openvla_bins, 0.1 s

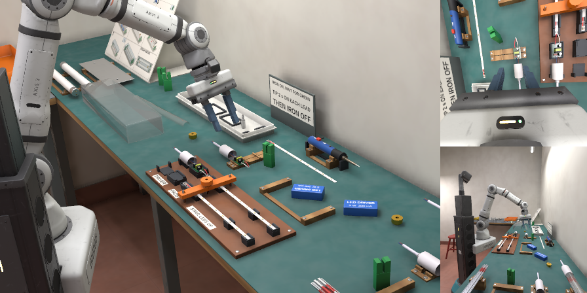R 15 -59 1649, 38 91 15, -85 41 -34, 41. Base. Camera 761, -8 -90 -43

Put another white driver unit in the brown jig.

128 133 131 129 129 127 95 128 128 128
